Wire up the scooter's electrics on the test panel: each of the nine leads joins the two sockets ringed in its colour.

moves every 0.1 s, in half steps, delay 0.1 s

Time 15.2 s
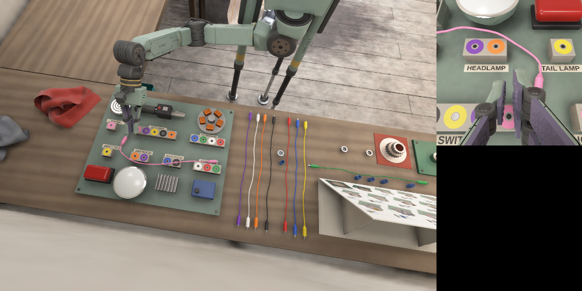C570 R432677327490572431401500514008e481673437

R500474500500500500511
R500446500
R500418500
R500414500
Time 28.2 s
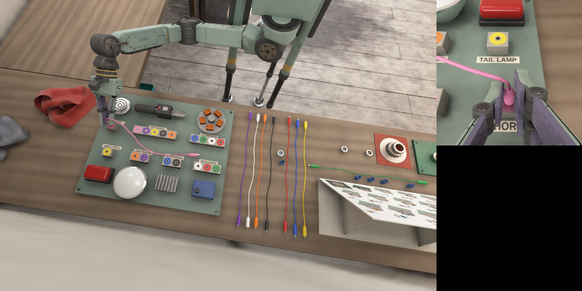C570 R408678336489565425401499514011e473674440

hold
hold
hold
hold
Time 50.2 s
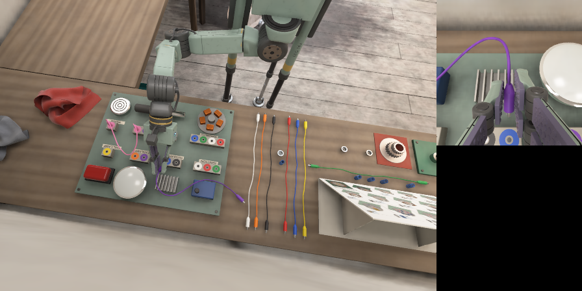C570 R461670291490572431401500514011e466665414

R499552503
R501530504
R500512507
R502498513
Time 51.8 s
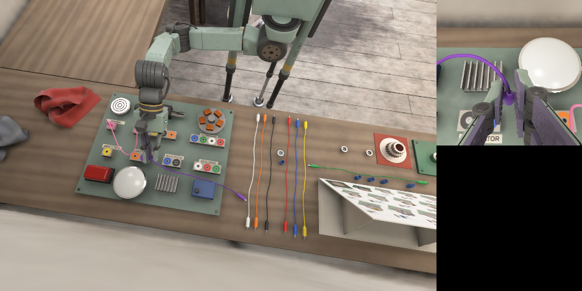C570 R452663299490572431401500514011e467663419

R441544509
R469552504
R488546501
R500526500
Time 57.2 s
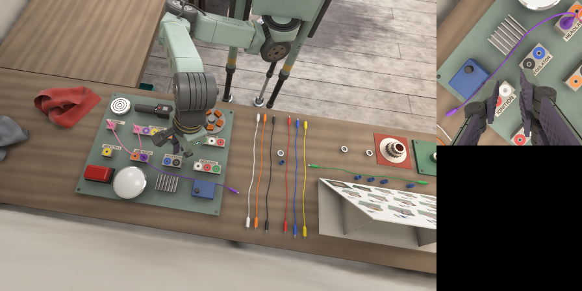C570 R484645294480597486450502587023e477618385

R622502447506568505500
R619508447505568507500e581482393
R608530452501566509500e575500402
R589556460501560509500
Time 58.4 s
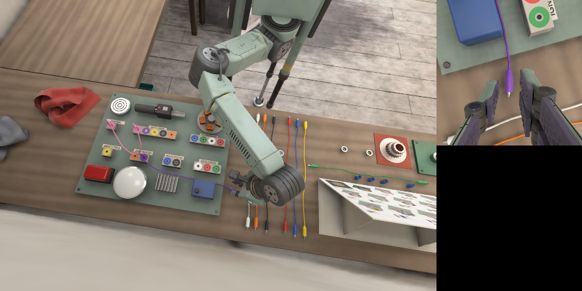C570 R523677277472595513542500591023e497622348

hold
hold
R494510502496500491500
R487522506492498481500
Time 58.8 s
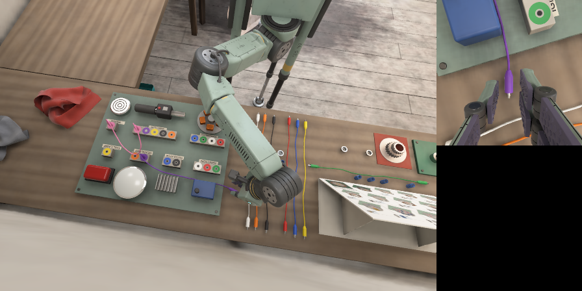C570 R523678276473595513542500591023e497623348

R481536508490498478500
R483542507491498480500
R488542504494500487500
R492534503
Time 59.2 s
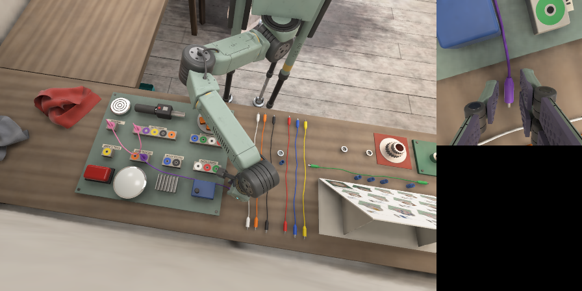C570 R520686278486599506541500591023e489628354

R498522501
hold
R500500500
R500498500500500500486
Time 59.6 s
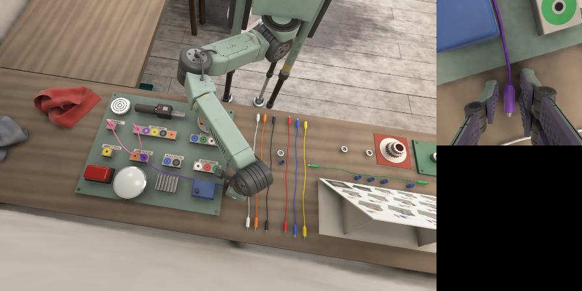C570 R519689278487599505542500591023e487631356

hold
R500500500
hold
hold
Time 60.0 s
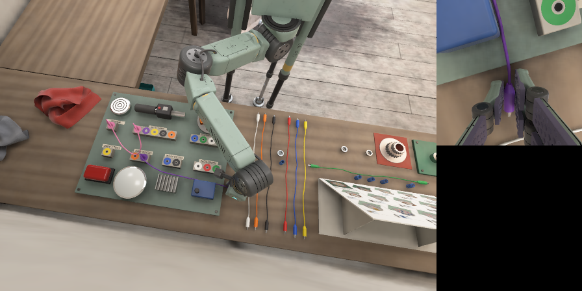C570 R519689278487599505542500591011e487630356

hold
R502476499
R502450499500498500500e506484501
R492422506493488500500
R474410515484476499500
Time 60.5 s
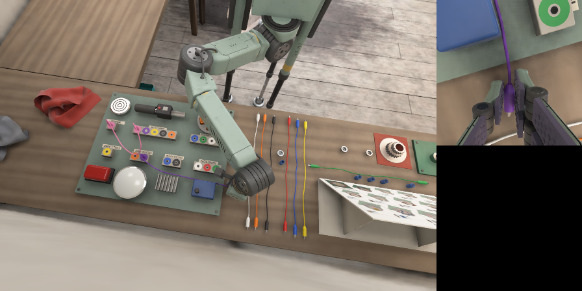C570 R519684278488599505541500591011e488629356

R452400526478462500500
R440396532474452501500
R431400538471448503500
R425408540471448508500
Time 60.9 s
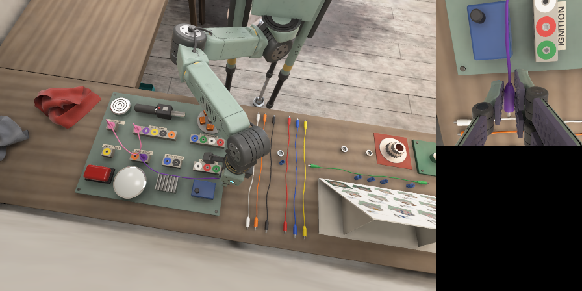C570 R511664283488599488518514597011e481622370

R413422546470448513500e456518608
R403440550473446517500
R391464553476448519500
R389482555480450521500
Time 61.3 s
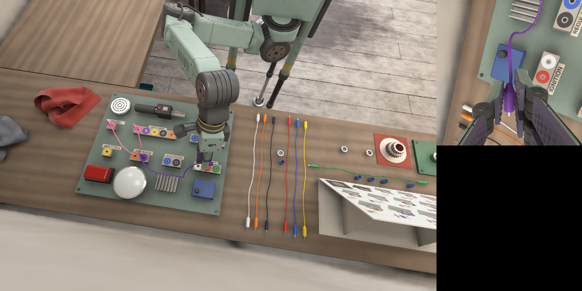C570 R494648292489592463479534592011e472625394

R384496558483452524500
R384500558482454527500
R387502554483456529500
R385504555484456530500
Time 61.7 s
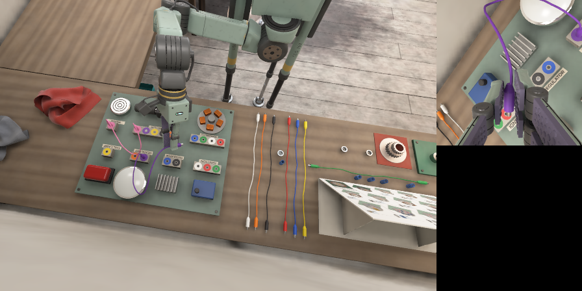C570 R470645304490585447444539573011e467637415

R388510556484458533500
R395520553485458535500
R415546542489458537500
R437572529495458538500
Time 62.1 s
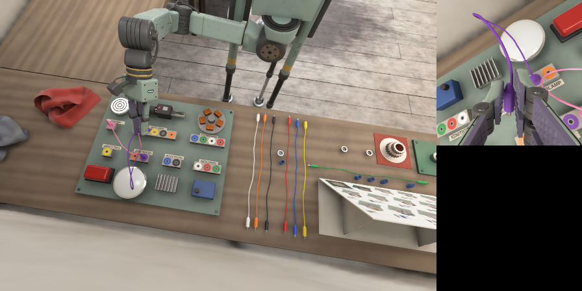C570 R447647316490575435417530547011e468651429

R469590514499464534500
R489590505502470528500
R498588501503476525500
R501582502502482520500
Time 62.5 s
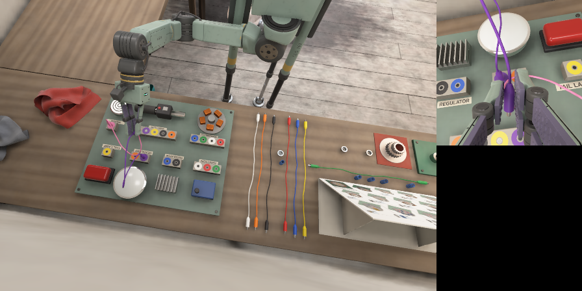C570 R439664320491572431403510523011e470666435

R501566502502488511500
R502550503
R499528506
R500510507
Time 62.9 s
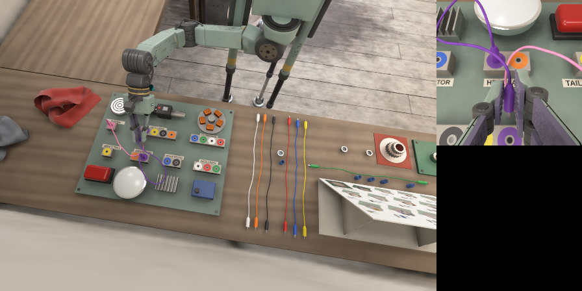C570 R439678320491572431401500513011e473675438

R502496511
R504492517
R504490519
R502492520
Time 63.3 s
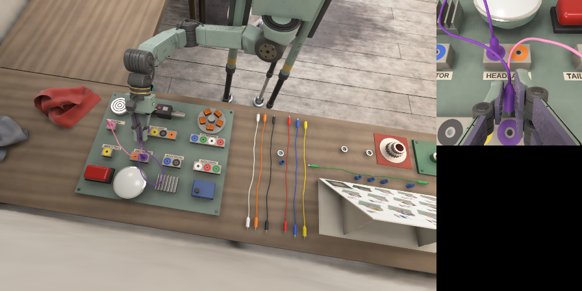C570 R439679322491572431401500514011e474676439

R501494519
R500496514
hold
hold
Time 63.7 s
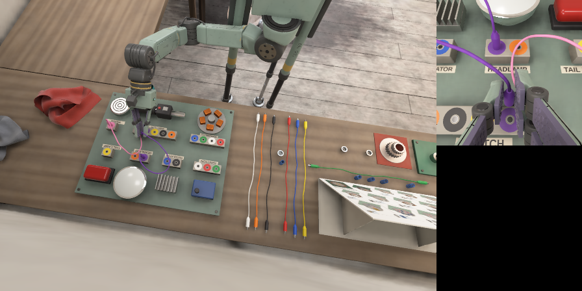C570 R440677325491572431401500514011e475676442

hold
hold
hold
R499490503498500501494
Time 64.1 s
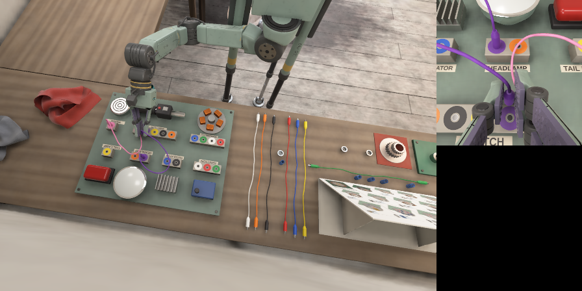C570 R440677326491572431401501514011e475676442

R502480506497500502494
R504480519496500501494
R504490531
R501500526
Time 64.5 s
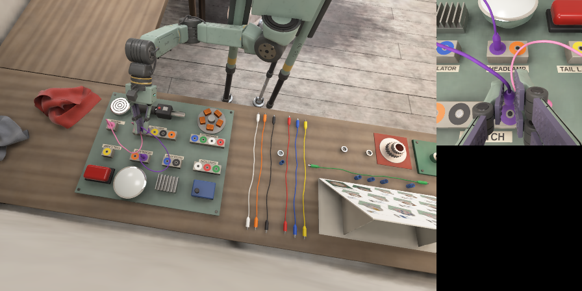C570 R440674328490570429401500514011e475676444

R500506510
R500512500
R500516500
R500516500
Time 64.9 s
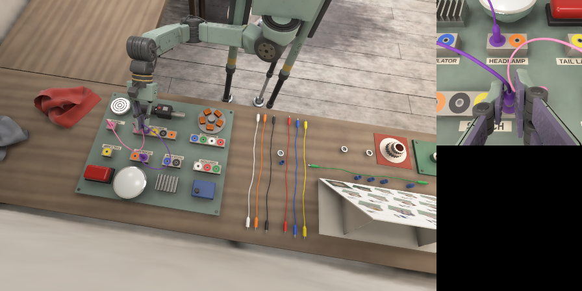C570 R440676331491570429401500514011e477677446

R499516498
R499514498
hold
hold
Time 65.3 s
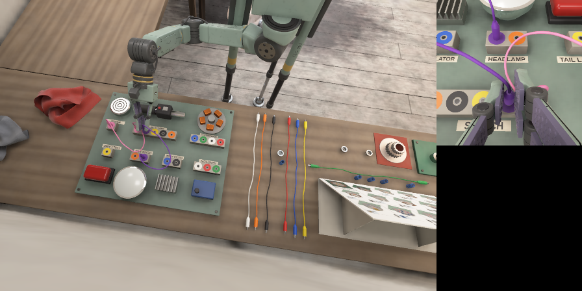C570 R440677331490570429401500514011e477679447

R501514497503500501500
R501516497506498501500
R501522497504484499500
R499524498502474499500
R501522497502492499500
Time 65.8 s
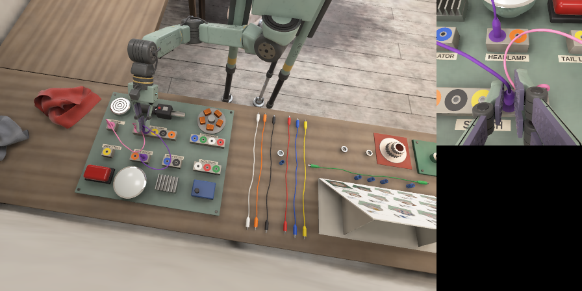C570 R440678331492570429400499510011e477679446

R501522497504520499500
R501522497503536498500
R501522497503534498500
R501520497505508497500
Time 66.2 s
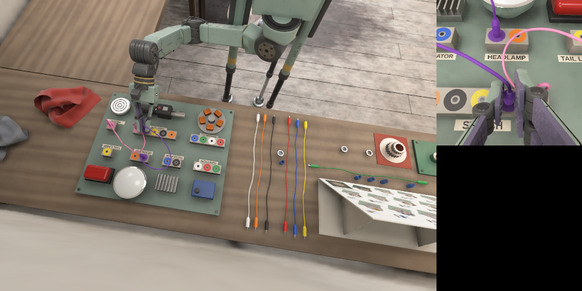C570 R440679331487569429401498517011e478680447

R499518498505484497500
R499508498505480497500
R500498500
R500496500
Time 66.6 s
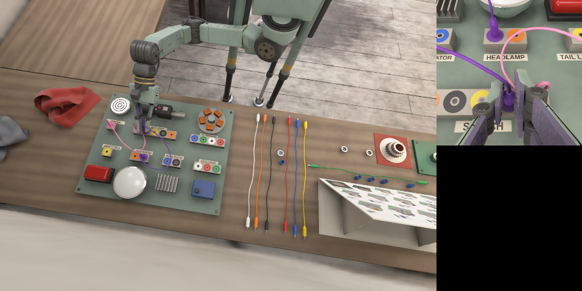C570 R440679330489570429401499514011e478679447

hold
hold
R500498500500500500510
R500500500500500500508
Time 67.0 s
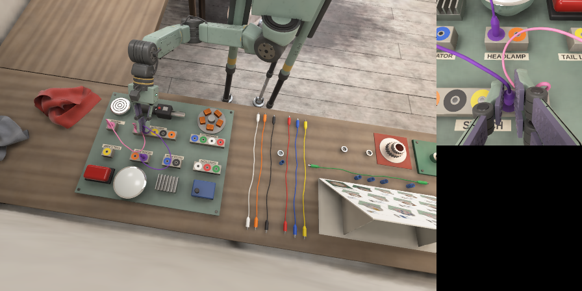C570 R440679330490571430401499514011e477678446

hold
R501500504
R501486516
R504468531
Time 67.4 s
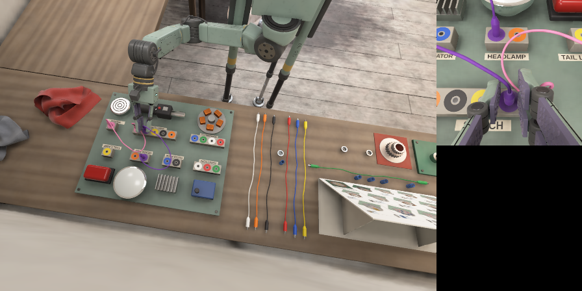C570 R440679331490571430401499514019e477678447

R504448541504500499500
R505432543511500498500
R502416528525500495500
R501406512537500494500
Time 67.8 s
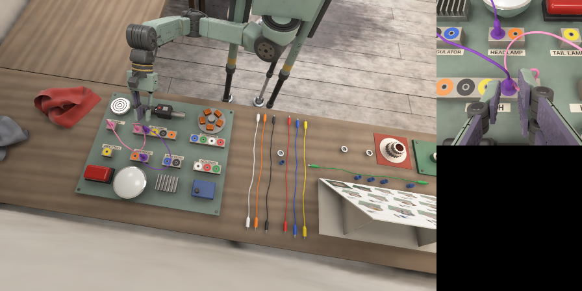C570 R441669338490573433401499514019e477671450

R503408498541498496500
R501420494537500497500
R499442496527500496500
R501460497519500496500
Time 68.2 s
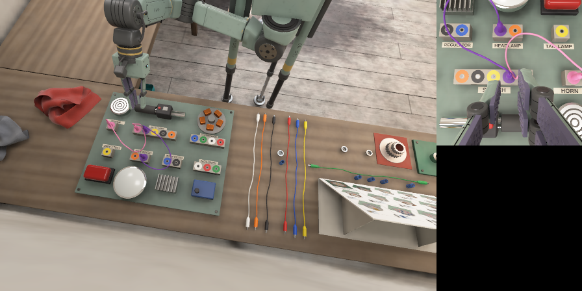C570 R442651339493588454401499513019e471645440

R499480498512500499500
hold
hold
hold
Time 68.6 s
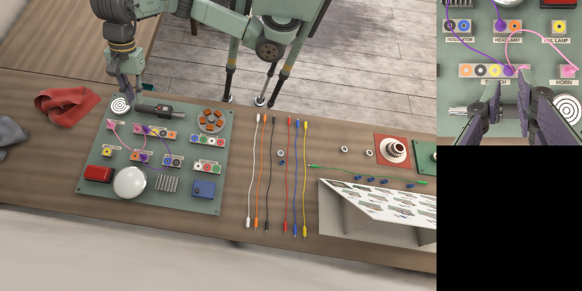C570 R441645339495593463401500513019e471636434

hold
B499501500
B494506500
B486515500
B479523500
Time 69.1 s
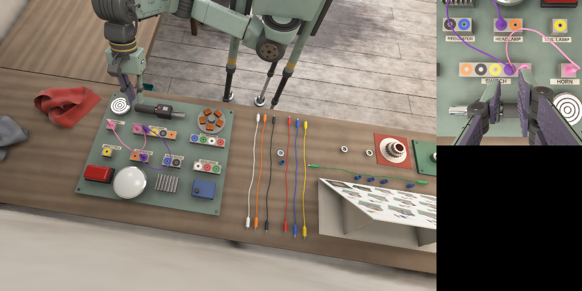C570 R443646340495593462401500513019e471637435

B477525499
B481521499
R500500500 B490511500
R499502498
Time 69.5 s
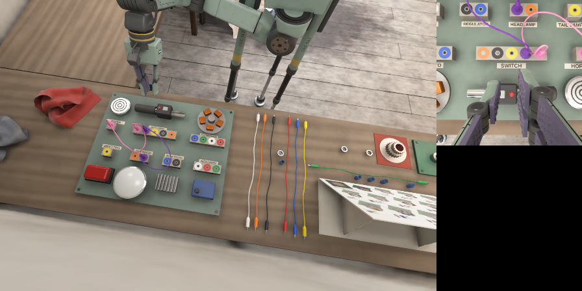C570 R453645348494592462401499514019e482637442

hold
hold
hold
hold
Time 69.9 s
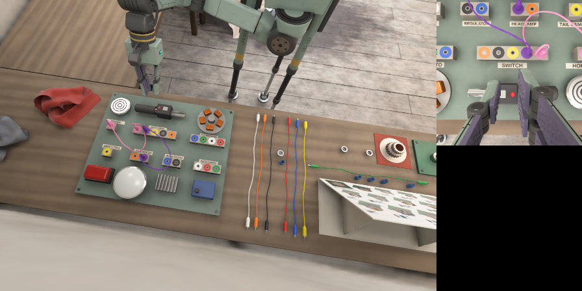C570 R453645348494592462401499514019e482637443

hold
R526500499503500501504
R556500500507500500500
R586498501512500499500e516456516
R605498500515500497500e519442514
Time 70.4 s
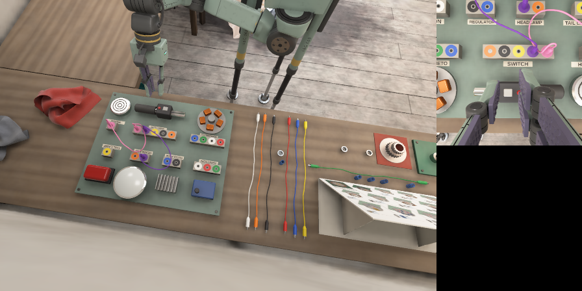C570 R458645347494593464401499513023e483636443

R620498502517500496500
R631500499517500496500
R635500499517500496500
R634500500517500496500
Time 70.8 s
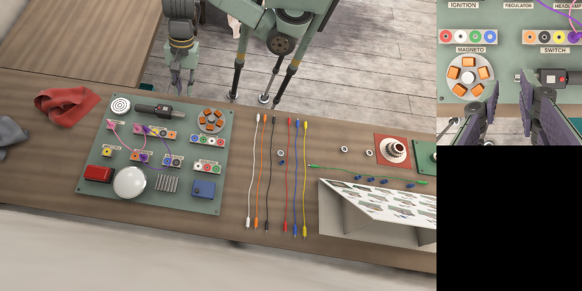C570 R482645347496597475401499514023e486625444

R636500500518500495500
R636500500518500495500e502466443
R637498498518500495500e491482421
R635500499517500496500e488496401
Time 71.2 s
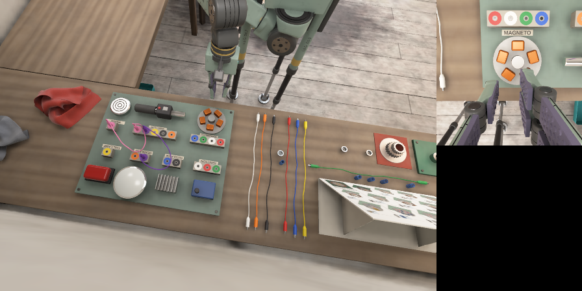C570 R510645347497599487401499514023e487616437

R635506499517500496500e489504389
R628518499517500496500e495506387
R602546500515500497500e499508411
R573576500511500498500
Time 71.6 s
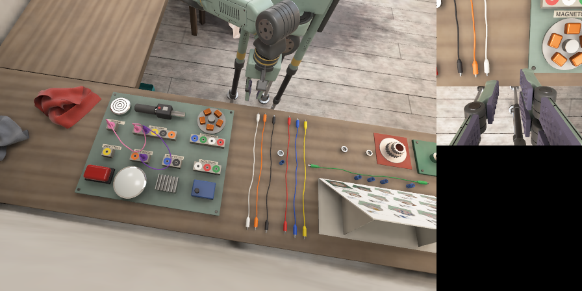C570 R537647347499600498401499514023e485616416

R540598499505500497500
R518606497
R504606499
R500594500
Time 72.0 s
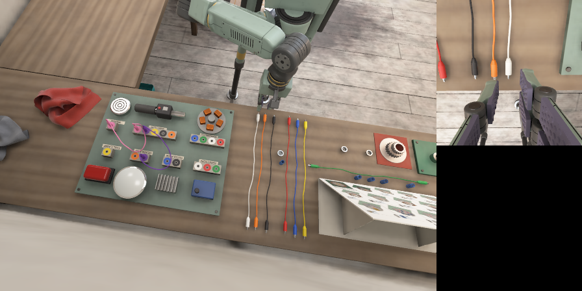C570 R547665347500600504401499514023e484620408

R500576500
R500554500
R500526500
R500508500
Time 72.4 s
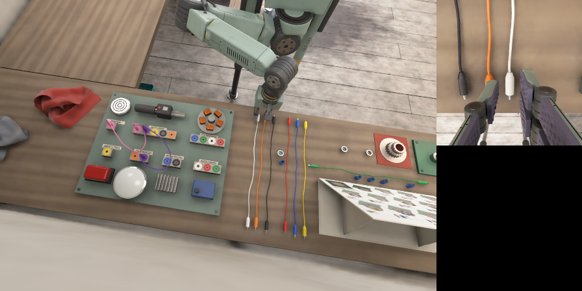C570 R547682347500600504401500514023e482627407

hold
hold
R497516502
R492532503
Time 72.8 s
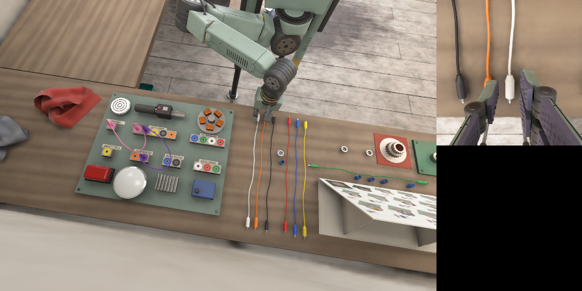C570 R547683347500600503401500514023e482628407

R495538503
R498532501
R501518502
hold
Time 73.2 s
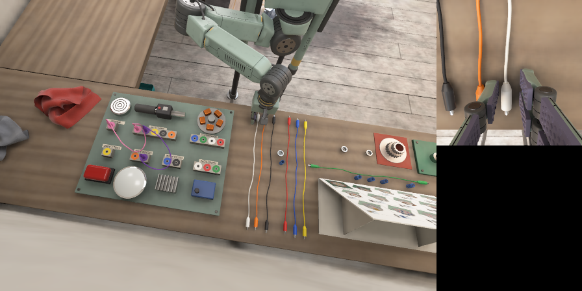C570 R546690348500600503401500514023e481631408

hold
R500500500500500500486
hold
hold
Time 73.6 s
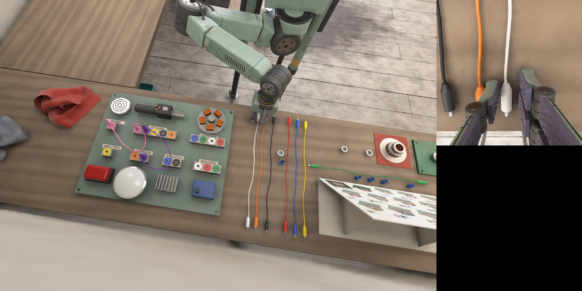C570 R546690348500600503401500514019e481631408

hold
hold
hold
hold
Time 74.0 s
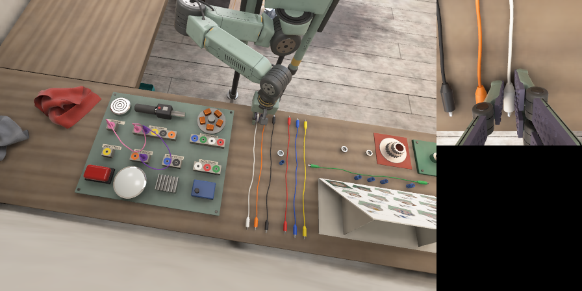C570 R546690348500600503401500514011e481631408

R501476497
R499446496496500501500
R499416491487500502500
R499396488478500503500
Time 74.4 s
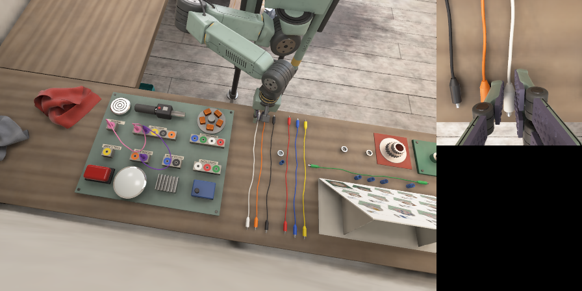C570 R546683347500600501401500514011e481629409

R501380484473500504500
R497374482471500503500e510470525
R481380472466500504500
R462394458462500505500
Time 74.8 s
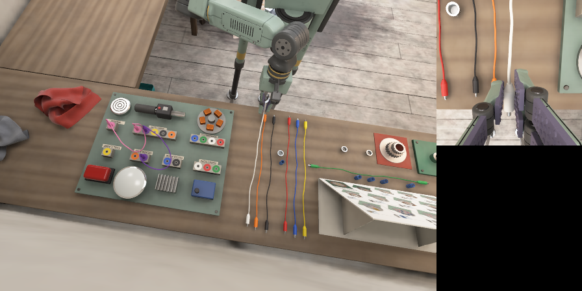C570 R546658344497598481401500514011e483621414

R431428443462500505500
R409464432465500505500
R394494427466500504500
R389506424466500504500
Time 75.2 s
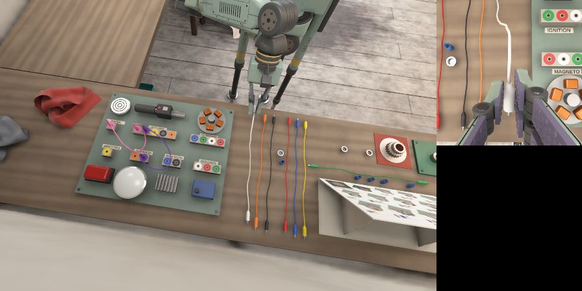C570 R531646332494590457401500514011e482625421

R387514425467502506500
R391522427468502507500
R404540435472500505500
R419562446476500504500
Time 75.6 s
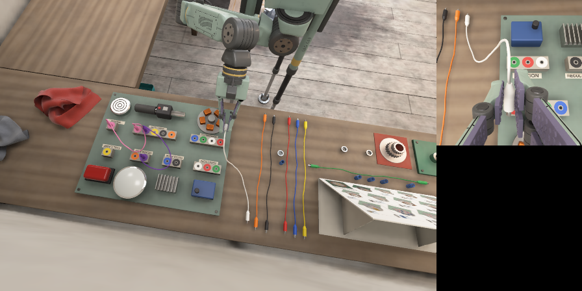C570 R509649317492578439401500514011e478640426

R450582466483502504500
R477594484
R492596496496500501500
R497592499
